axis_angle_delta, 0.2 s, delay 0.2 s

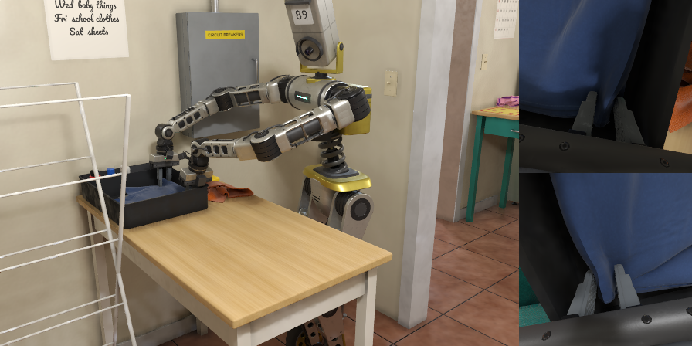R 541 -366 42, 8 2 -100, 96 26 9, 25. L 484 -150 42, 13 -29 -95, -96 -26 -5, 25. Base. Camera 901 1529 631, -36 -89 -28, -92 38 -1

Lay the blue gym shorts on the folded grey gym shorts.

right position: 0.3 0.1 0.4; rotation: 0.15 0.71 -0.68 0.7; gripper: 2.5
left position: 0.5 0.1 0.6; rotation: -0.60 0.51 0.61 0.1
base: 0.0 0.0 0.0
